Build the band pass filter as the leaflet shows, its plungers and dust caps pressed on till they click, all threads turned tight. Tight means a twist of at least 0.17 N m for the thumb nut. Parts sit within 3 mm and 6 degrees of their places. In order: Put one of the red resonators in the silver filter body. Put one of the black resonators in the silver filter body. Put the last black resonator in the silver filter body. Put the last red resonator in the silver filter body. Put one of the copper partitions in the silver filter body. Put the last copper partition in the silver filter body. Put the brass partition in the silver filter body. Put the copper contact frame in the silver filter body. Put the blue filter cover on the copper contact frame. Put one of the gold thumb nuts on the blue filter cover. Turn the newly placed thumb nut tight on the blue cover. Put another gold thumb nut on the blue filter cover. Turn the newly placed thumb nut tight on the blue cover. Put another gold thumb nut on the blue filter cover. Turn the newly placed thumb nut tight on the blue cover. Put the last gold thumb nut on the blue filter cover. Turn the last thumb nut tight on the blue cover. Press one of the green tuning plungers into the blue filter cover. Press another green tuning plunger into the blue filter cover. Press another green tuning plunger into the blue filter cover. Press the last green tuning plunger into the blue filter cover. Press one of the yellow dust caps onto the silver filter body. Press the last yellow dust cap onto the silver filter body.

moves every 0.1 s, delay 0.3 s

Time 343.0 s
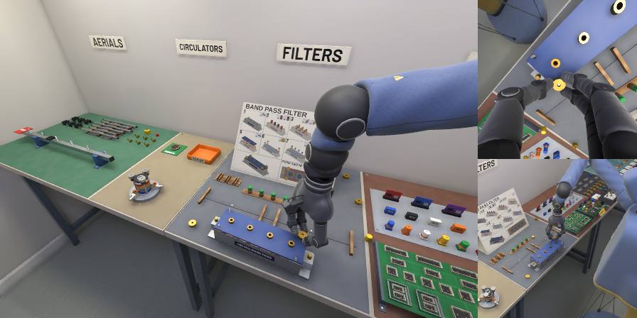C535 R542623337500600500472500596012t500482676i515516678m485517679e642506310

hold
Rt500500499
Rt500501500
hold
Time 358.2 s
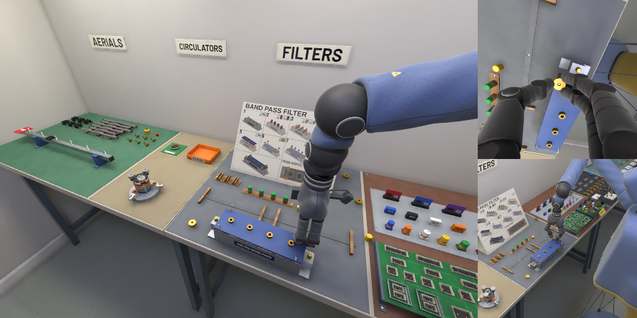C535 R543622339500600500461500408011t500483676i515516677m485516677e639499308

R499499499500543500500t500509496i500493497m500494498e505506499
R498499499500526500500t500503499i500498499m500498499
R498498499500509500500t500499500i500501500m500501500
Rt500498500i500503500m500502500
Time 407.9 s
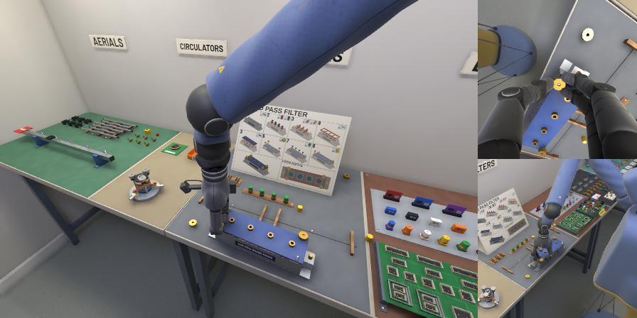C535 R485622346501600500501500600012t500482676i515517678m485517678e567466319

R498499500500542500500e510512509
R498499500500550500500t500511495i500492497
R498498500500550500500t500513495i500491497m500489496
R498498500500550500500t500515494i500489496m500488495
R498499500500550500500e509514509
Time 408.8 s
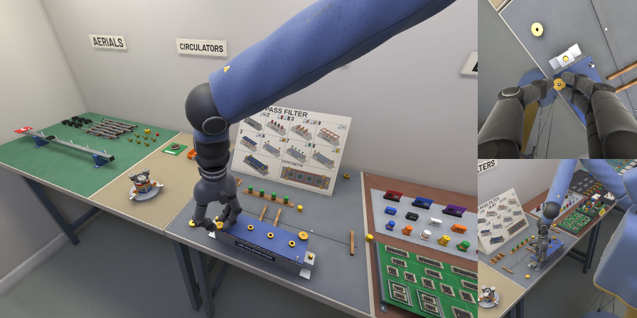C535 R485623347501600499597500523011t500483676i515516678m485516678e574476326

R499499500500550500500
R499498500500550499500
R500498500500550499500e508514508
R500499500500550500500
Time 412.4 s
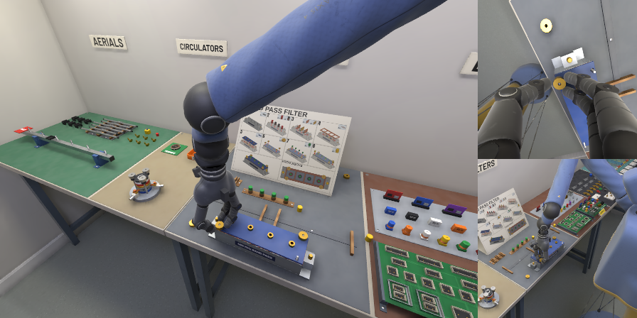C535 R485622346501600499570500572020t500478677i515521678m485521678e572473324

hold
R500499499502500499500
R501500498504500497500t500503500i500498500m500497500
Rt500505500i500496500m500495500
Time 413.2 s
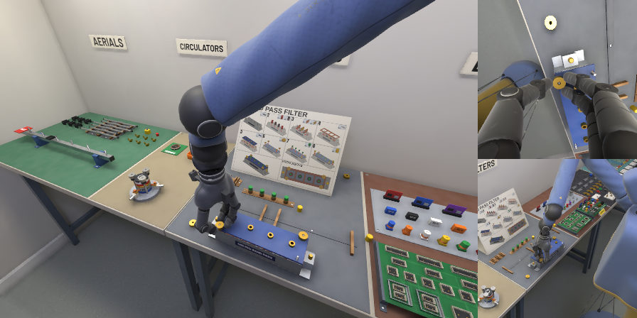C535 R485623346503600503568496573014t500481677i515519678m485517678e569471323

Rt500518492i500486495m500489494
hold
R499499499t500520491i500487495m500488494
Rt500521490i500485494m500486494
Rt500522490i500484494m500485494
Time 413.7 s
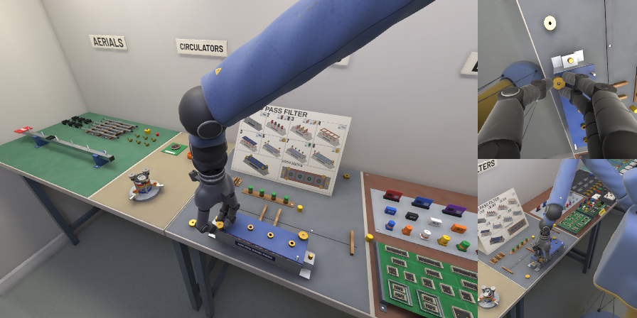C535 R485623346503600503568495573011t500482676i515517678m485514678e569471323

Rt500524489i500483493m500484493
Rt500526487i500481492m500482492
R499498500500501500500
R499499500500516500500t500525488
R498499500500535500500e502510507
R498498500499537499500
R499499500500521499500
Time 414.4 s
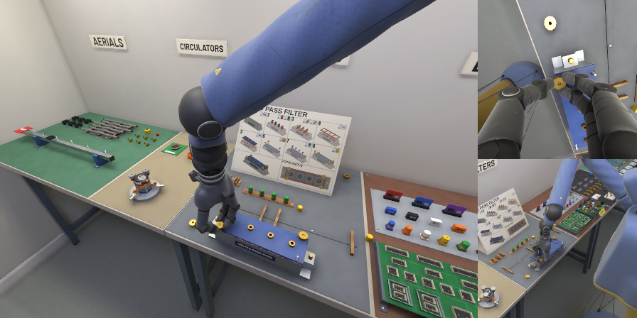C535 R485623346503600503575495566009t500483676i515517677m485514677e570472324

R499499500500507500500
hold
R500499499500500500500
R499499500500509500500
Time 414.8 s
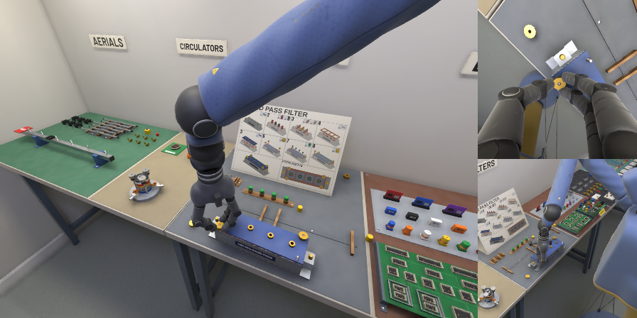C535 R485623346505600501593495537009t500484676i515517677m485514677e570475325

R499498501500529500500
R498498501500541500500e506513508
R498499501500528499500
R499499500500510499500
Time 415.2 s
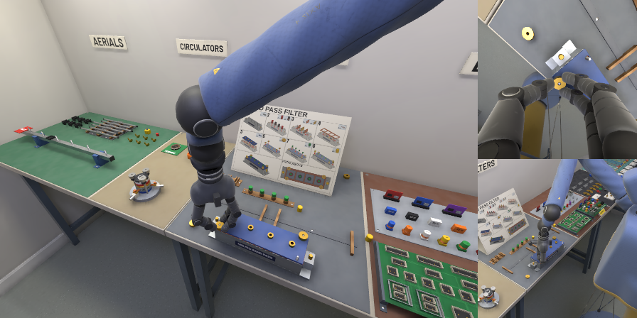C535 R485623347505600501598495520009t500483676i515517677m485514677e571477327

hold
hold
R499499500500522500500
R499499500500542500500m500480491
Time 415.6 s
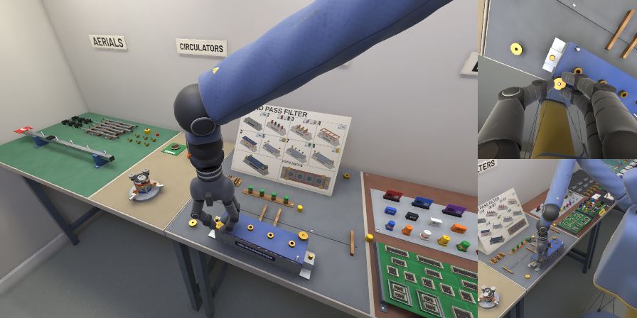C535 R484623347505600499600495495010t500484676i515516677m485515678e572478328

R499499500500536500500
R499499499500516500500
hold
hold
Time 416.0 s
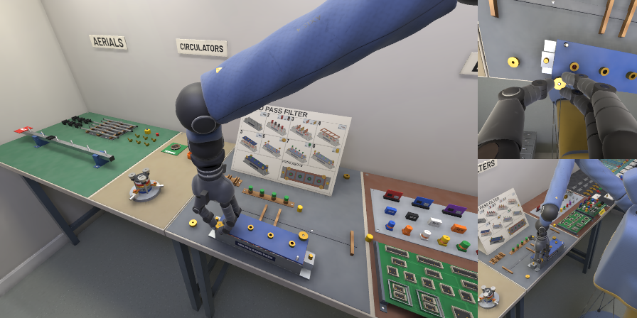C535 R484623347504600497590495457010t500484676i515516677m485515678e575483330

R499499499500519500500e504505502
R499499499500535500500
R499499499500528500500
hold
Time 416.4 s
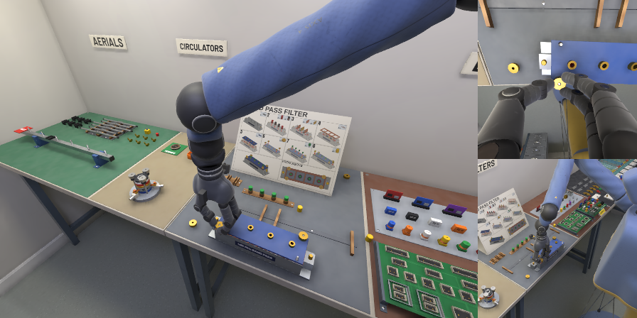C535 R484623347504600497584495446010t500484676i515516677m485515678e576484331

hold
hold
Rt500513495i500491497m500489496
Rt500500499i500499500m500499500
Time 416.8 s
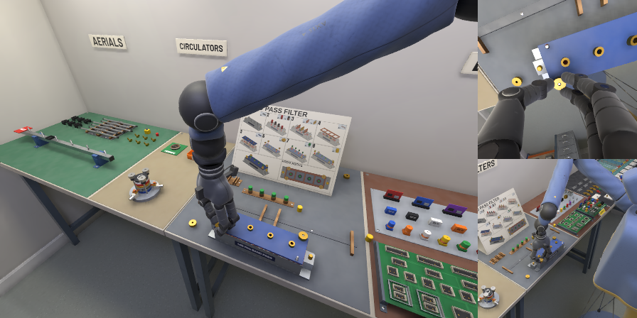C535 R484623347503600496569495428010t500483676i515516677m485516678e577486332

Rt500499500i500501500m500501500
Rt500498500i500503500m500502500
R498499498t500499500m500502500
Ri500503500
Rt500500499
Rt500500499
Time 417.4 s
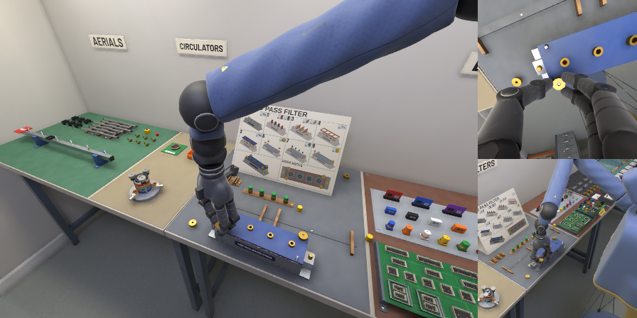C535 R484623347503600496568495427016t500480677i515518677m485518678e577486332

Ri500500499
hold
Ri500499499
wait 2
R499493499
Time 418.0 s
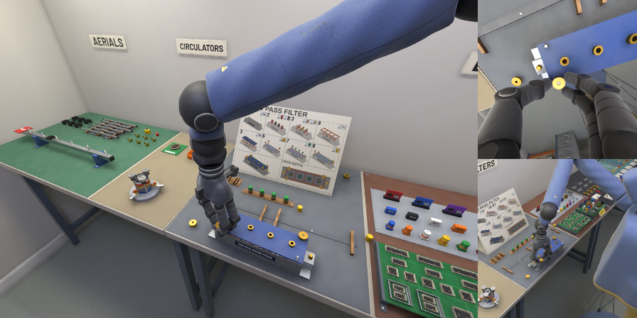C535 R484623347503600496568495427018t500479676i515521677m485519678e577486332

R498486500500498500500t500495500i500504500m500506499
R494481502500491500500t500494501i500506501m500507500
R490480504501482500500i500505501
R482484508501473500500
R475489512501466501500i500501501m500501500e474485494
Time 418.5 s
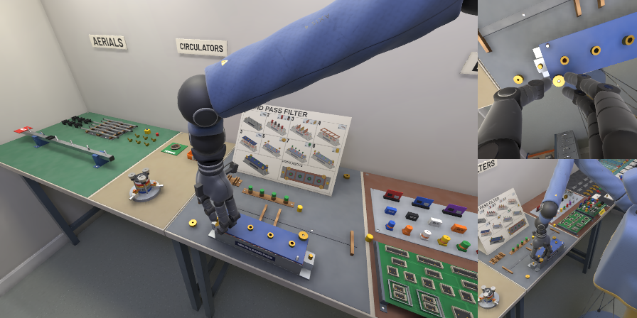C535 R484618348503600496572495431025t500475676i515523677m485523678e577483330

R471494515501464501500t500499500
R471498516501463501500
R472505515500463501500
R474510514500463502500
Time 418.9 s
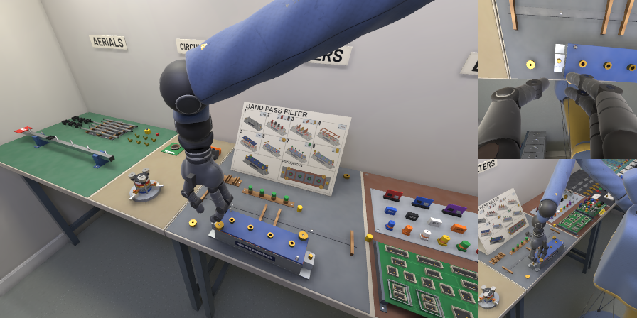C535 R475613353503600499595497470030t500473677i515526678m485526678e567476327

R479518511501463502500
R485524507501465502500e480506504
R492526503500471502500
R496525501500479501500
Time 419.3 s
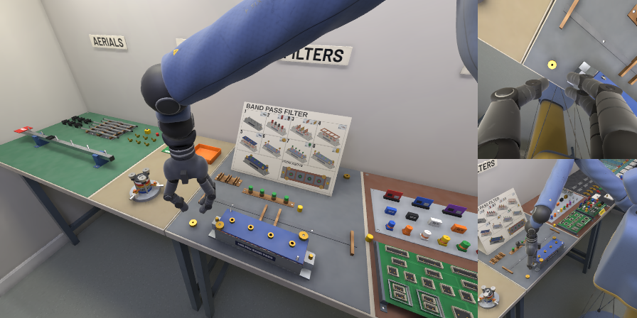C535 R464618359502600500597498526031t500473677i515526678m485526678e554477328

R499521500500489501500
R500517500501496501500
R501509499
hold
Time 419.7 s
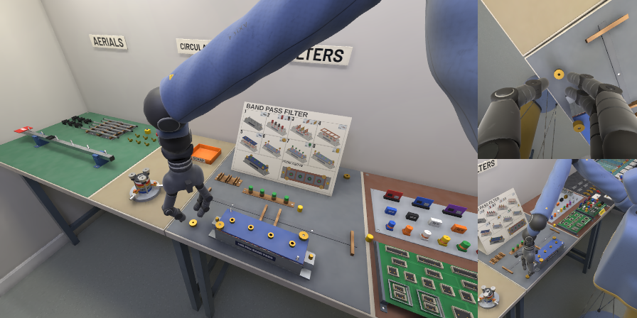C535 R462629360500600499584500555031t500473677i515526678m485526678e549480330

hold
hold
hold
hold
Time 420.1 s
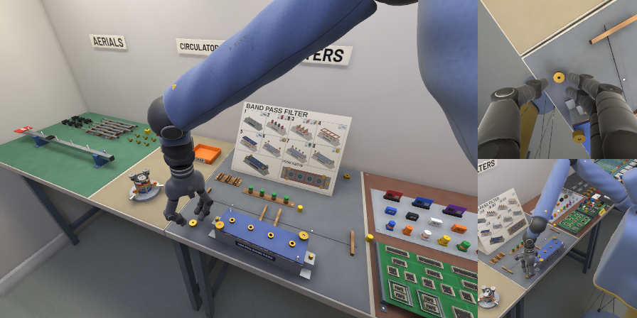C535 R462631360500600500583500555031t500473677i515526678m485526678e549482331

hold
R500499499
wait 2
R499506501
R499513502
R499515502
R499512500
R499508499
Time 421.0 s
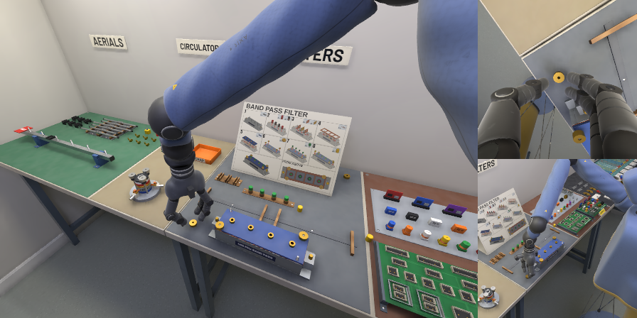C535 R462633361500600500583500555031t500473677i515526678m485526678e548484332

R500504499500500500500
R500501499
hold
Rt500504500i500495500m500496500
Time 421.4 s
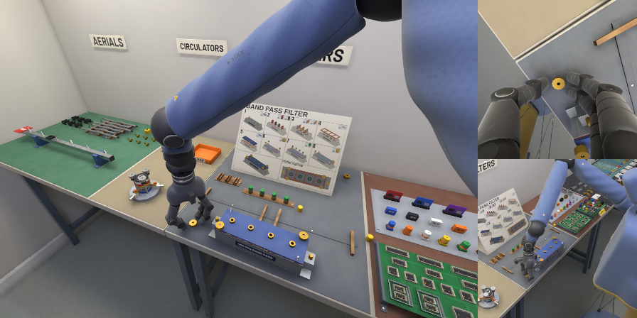C535 R462638361500600500583500555031t500473677i515526678m485526678e547487334

Rt500505500m500495500
Rt500505500i500495500m500495500
Rt500505500i500495500m500495500
Rt500505500i500495500m500495500
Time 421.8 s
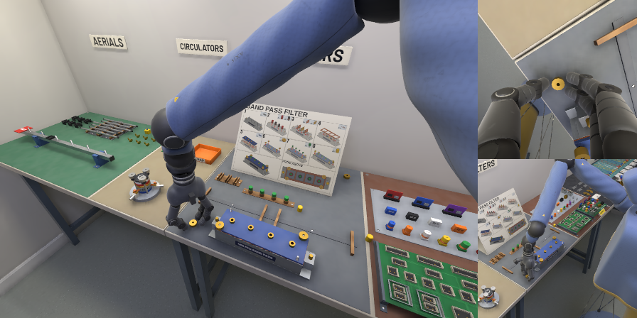C535 R462639361500600500583500555025t500476677i515523678m485523678e547487334

Rt500505500i500495500m500495500
Rt500500499i500499500m500498500
Rt500505497i500496498m500497498
Rt500511496i500492497m500493497
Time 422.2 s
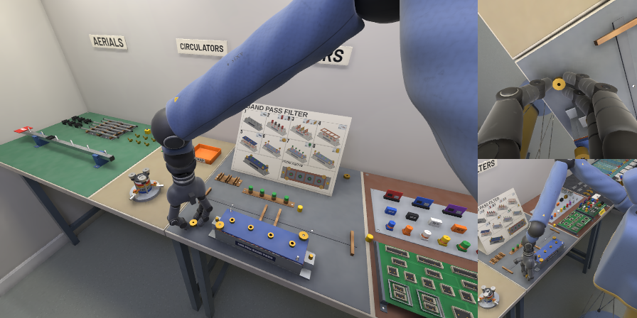C535 R462638361500600500583500555016t500480677i515519679m485519678e547487334

Rt500515495i500490496m500490496
Rt500513495
Ri500490496
hold
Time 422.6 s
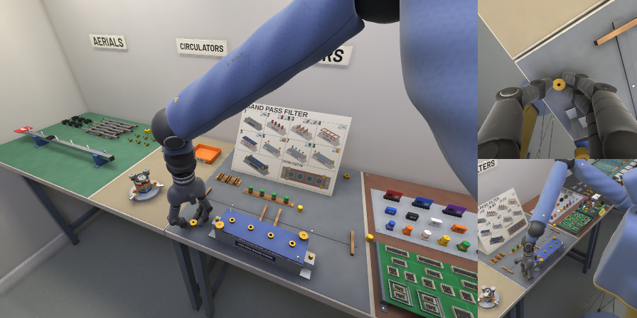C535 R462639361500600500583500555013t500482676i515518678m485518678e547487334

hold
R500492499500499500500
R500482499500498500500
R500468499500493499500
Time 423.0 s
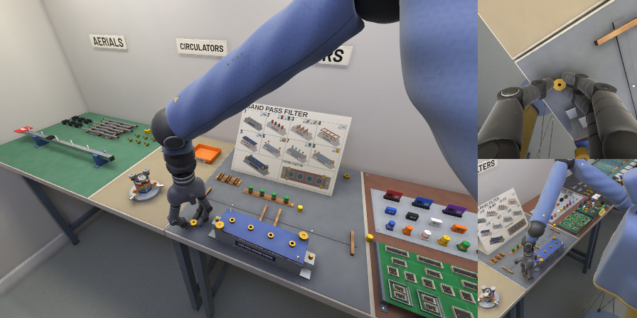C535 R462639361500600500583500555013t500482676i515517678m485518678e547487334

R503458498500487499500e503469480
R513456499501481499500e511464476
R524462499501479500500e519467477
R538475500501478500500
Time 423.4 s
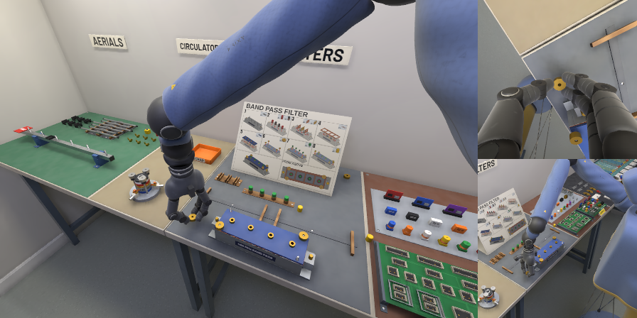C535 R462627361501600500577499564013t500482676i515517677m485518678e548478328

R547488500501478500500
R550496500501478499500
R545500499501479499500
R533502499501483499500
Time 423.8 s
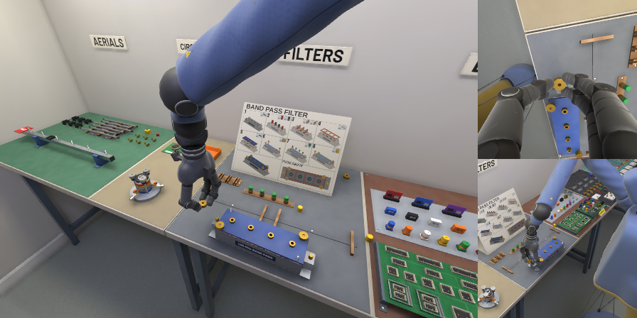C535 R477616361500600502552498585013t500482676i515517677m485518678e560465319

R521503499501488499500
R508502499500494499500
hold
R499500500
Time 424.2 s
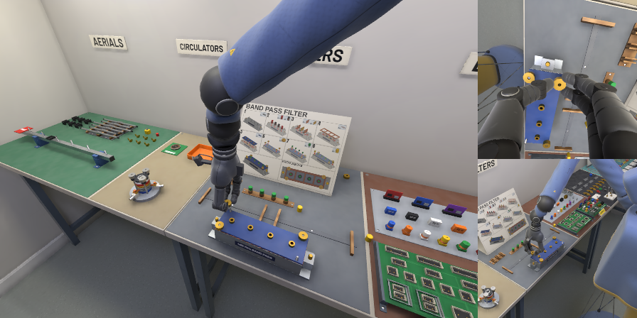C535 R492617361500600504529496596013t500482676i515517677m485518678e569462315

hold
hold
R498502499500500499500
R497506500500500498500
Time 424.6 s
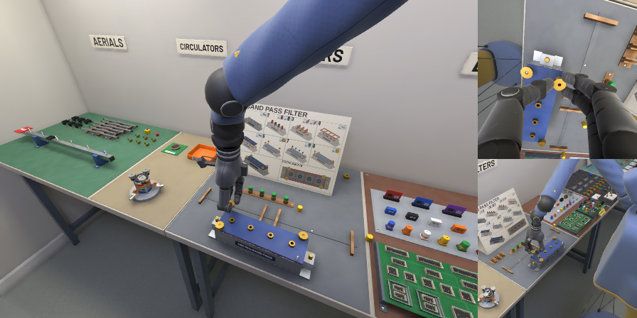C535 R493617361500600504527496596013t500482676i515517677m485518678e569462315

R497507500
R498505500
R499504500499500500500
R499504500497500501500t500511496m500489496
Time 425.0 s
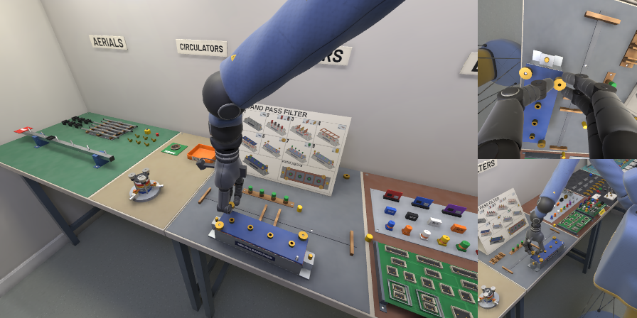C535 R492620361502600503527496596013t500482676i515517677m485518678e567463316

R499504500497500501500
R500504500
R499502499
hold
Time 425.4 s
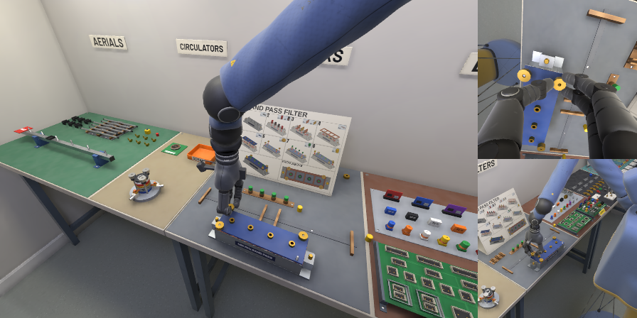C535 R492622362501600500527500596013t500482676i515517677m485518678e568465318

hold
R498499499500521500500e505506504
R498499500500542500500
R498500500500551500500
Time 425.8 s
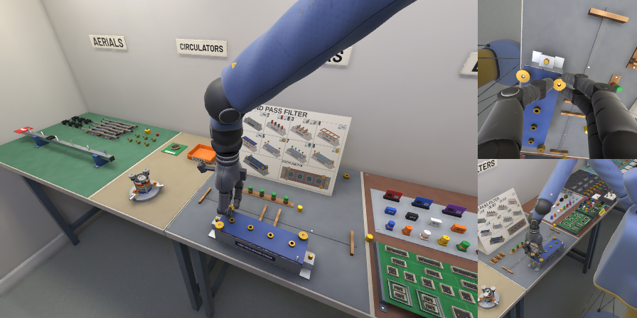C535 R492622362501600500527500596012t500482676i515516677m485517677e568466319

R498500500501552500500e515517512
R498499500501552500500
R498499500500552500500
R499499501500552500500e513518510
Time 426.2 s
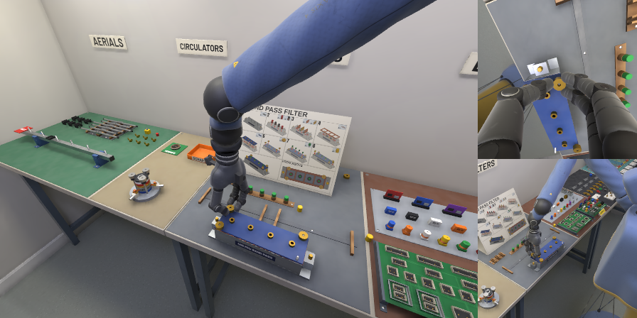C535 R492622362501600500582499557012t500482676i515516677m485517677e573471322

R499499501501551500500
R499499500501551500500
R499499500500550500500t500512495i500492498e512517509
R499500500500550500500
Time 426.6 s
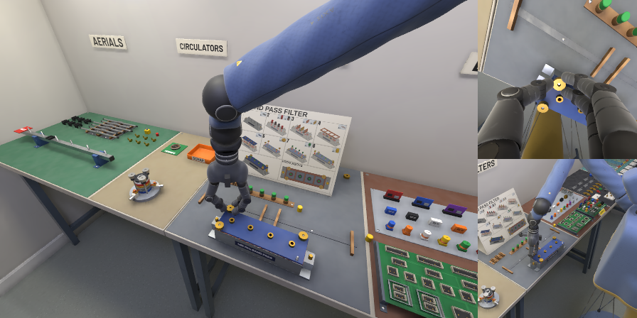C535 R492622362501600500599499484012t500482676i515516677m485517677e579478326

R499499500501549500500
R500500500501549500500e510517508
R500499500500549500500
R500499500500550500500e509516507
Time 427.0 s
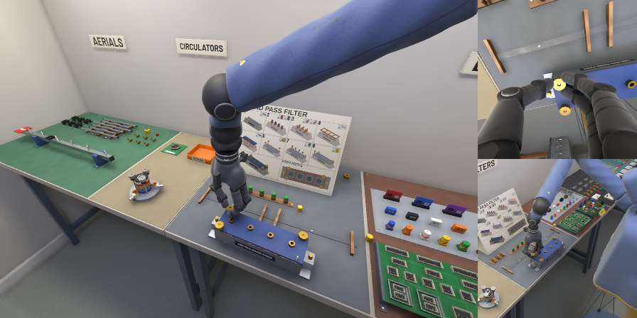C535 R492622363501600500562500422012t500482676i515516678m485517677e584486330

R500500499500549500500
R500500499501550500500e509516506
R500499499501550500500
R500499499500549500500
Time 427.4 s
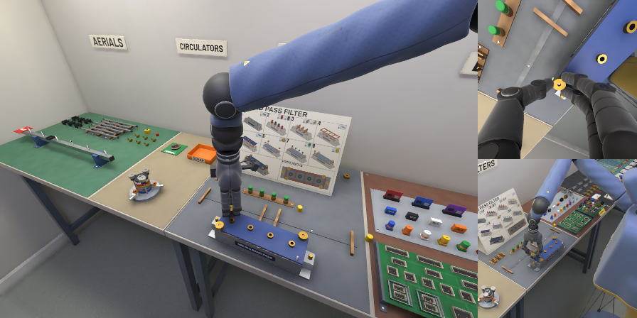C535 R493622363501600500494500400012t500482676i515516678m485517677e588492333

R500500499500548500500e507516506
R500499499500549500500
R499499498501549500500e506514505
R499500498501549500500
